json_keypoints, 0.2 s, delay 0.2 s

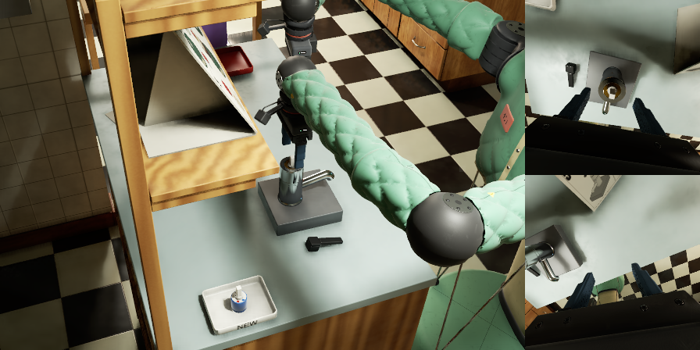R 648 -242 233, 0 0 -100, 0 -100 0, 66. L 697 -4 191, 0 0 -100, 17 -99 0, 76. Base. Camera 932 1125 1185, -11 -72 -68, -99 14 1
{"right": {"points": [648.2, -242.0, 353.4, 647.8, -198.9, 233.3, 647.7, -285.3, 233.4]}, "left": {"points": [696.3, -4.0, 311.3, 704.7, -51.3, 191.3, 688.7, 43.3, 191.2]}, "base": [0.0, 0.0, 0.000]}

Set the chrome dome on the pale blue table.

{"right": {"points": [648.2, -241.5, 353.5, 647.8, -198.5, 233.5, 647.7, -284.9, 233.6]}, "left": {"points": [696.3, -3.4, 299.9, 704.7, -50.7, 180.0, 688.6, 43.8, 179.9]}, "base": [0.0, 0.0, 0.001]}
